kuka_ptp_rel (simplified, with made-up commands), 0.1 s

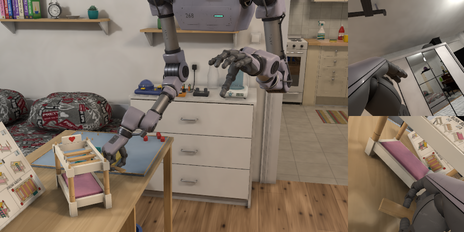R joints -17 -6 79 -34 -29 41, 350 -254 45, 1 0 -100, 94 -34 1, 8, tips 15 30 108, 22 60 110, 5 44 65, -12 42 58, -27 39 53. L joints -17 7 136 23 -26 -4, 476 232 478, 80 -27 -54, -56 -1 -83, 96, tips 15 12 123, 26 -105 124, 5 -106 125, -16 -106 122, -40 -102 103. Torso joints 659. Base. Camera 1448 641 679, -83 -47 -28, -49 87 0

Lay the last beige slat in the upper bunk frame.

R: PTP_REL {A1 -0.91, A2 0.02, A3 5.74, A4 4.29, A5 -3.30, A6 -6.24}
R: GRIP(0.0)
